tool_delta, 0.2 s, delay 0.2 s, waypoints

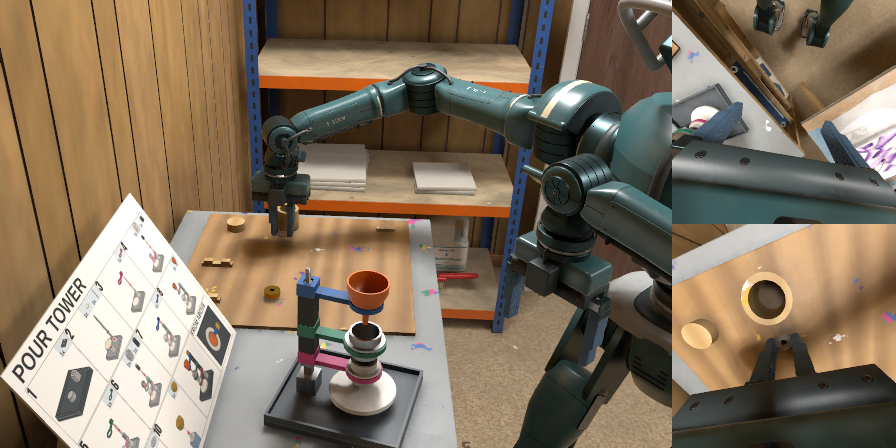R -102 717 1267, 0 100 0, 99 0 -16, 22. L 279 556 726, 0 100 0, 60 0 -80, 110. Base. Camera 754, 1 49 87, 100 -1 0

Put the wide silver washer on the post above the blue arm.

R438520438500500461498 L500500500 B500501500
